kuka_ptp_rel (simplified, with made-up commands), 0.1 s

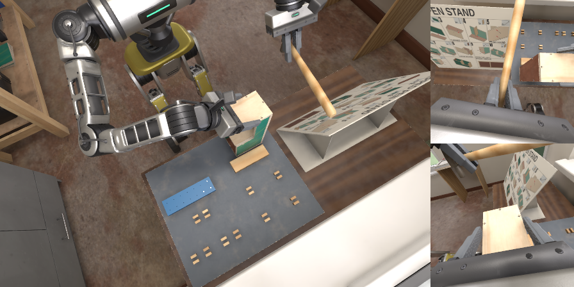R joints 63 25 -51 97 -89 67 -26, 468 51 259, 7 83 -56, 100 -8 0, 86. L joints 102 61 -74 122 -94 94 44, 431 226 318, 46 -4 -88, -26 -96 -9, 13. Torso joints 389. Base. Camera 686 -160 806, -32 15 -94, 56 83 -6

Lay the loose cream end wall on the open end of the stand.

R: GRIP(101.7)
L: GRIP(0.0)
